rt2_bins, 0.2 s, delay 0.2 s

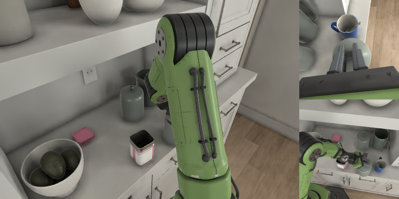R 322 -324 1088, 21 -66 -72, -95 -31 0, 19. Camera -11 194 1594, 55 -57 -61, -71 -70 2

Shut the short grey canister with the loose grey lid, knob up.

0 128 129 122 128 128 128 255
